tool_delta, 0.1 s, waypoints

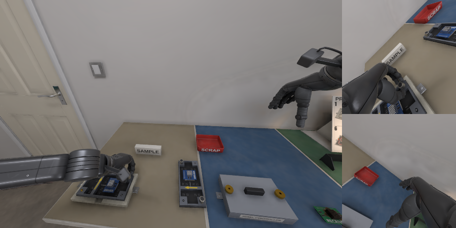R 369 187 334, 0 100 0, 10 0 100, 96, tips 15 -12 123, 21 106 124, 4 106 125, -13 107 122, -28 104 102. L -186 451 298, 0 100 1, -27 1 -96, 20, tips 15 -29 124, 23 -64 126, 6 -64 125, -10 -40 66, -22 -39 60. Base. Camera 498, -1 48 88, 100 2 0

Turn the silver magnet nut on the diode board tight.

R500500500 L501499500500501444499t500500500i500500500m500501499r500499499l500499500 B500500500
